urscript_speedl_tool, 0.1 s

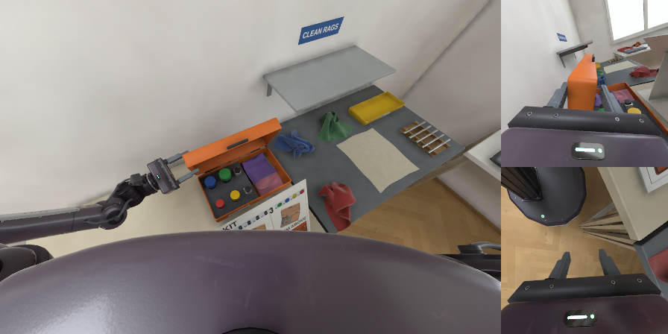R 337 738 -17, -15 97 20, 2 -20 98, 55. L -205 495 300, 84 -3 54, 51 39 -77, 60. Base. Head 0 60. Camera 728, 0 87 50, 100 0 0

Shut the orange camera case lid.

speedl(in_tool([0.000, 0.000, 0.000, 0.00, 0.00, 0.00]), a=5) # right
rq_move(128) # right
speedl(in_tool([0.003, 0.068, -0.003, -0.18, 0.04, 0.38]), a=5) # left
rq_move(117) # left
set_base([0.000, 0.000, 0.00])
set_head([0.00, 0.00])
